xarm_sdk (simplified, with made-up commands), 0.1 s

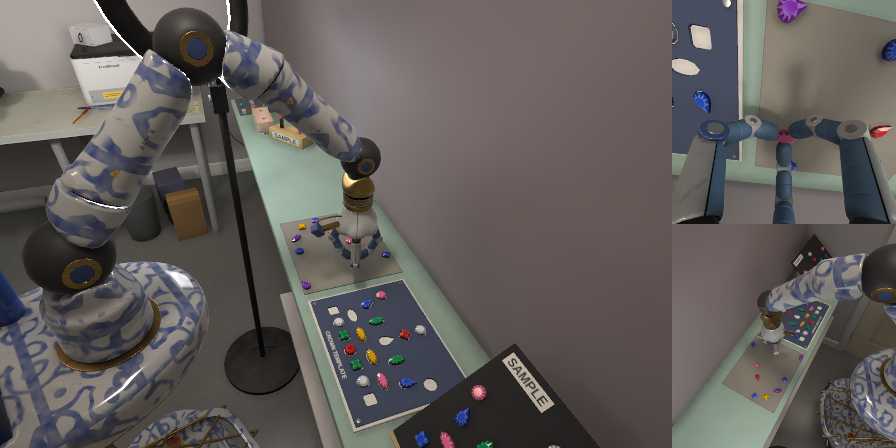R 520 -127 876, 0 0 -100, 71 70 0, 15, tips 0 -15 132, 14 7 133, -14 8 133. Base. Camera 43 -568 1467, 55 58 -60, 73 -68 1
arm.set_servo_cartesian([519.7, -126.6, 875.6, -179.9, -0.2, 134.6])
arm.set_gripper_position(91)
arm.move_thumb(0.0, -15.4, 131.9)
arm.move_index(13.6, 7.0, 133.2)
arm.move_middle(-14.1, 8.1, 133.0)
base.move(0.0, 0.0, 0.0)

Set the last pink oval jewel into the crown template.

arm.set_servo_cartesian([479.6, -165.0, 875.0, -179.6, -0.2, 133.5])
arm.set_gripper_position(5)
arm.move_thumb(0.0, -12.6, 130.1)
arm.move_index(7.6, 7.0, 129.2)
arm.move_middle(-9.0, 4.5, 129.3)
base.move(0.1, 0.0, 0.0)
